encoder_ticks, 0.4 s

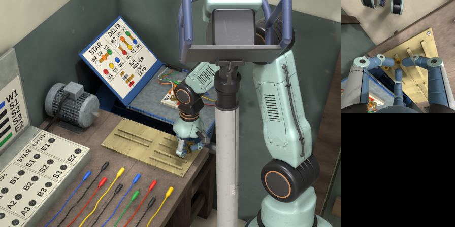R joints -25 8 130 -9 32 -40, 298 147 31, 0 0 -100, 32 95 0, 20, tips 0 -18 133, 16 9 133, -15 9 132. Torso joints 166. Base. Camera -847 685 1344, 68 -28 -67, -37 -93 2
1764,2136,3531,1948,2410,1598,20,0,-18,133,16,9,133,-15,9,132,166,0,0,2048

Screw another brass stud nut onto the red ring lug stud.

1766,2151,3536,1943,2390,1602,20,0,-18,133,16,9,133,-15,10,132,166,0,0,2048
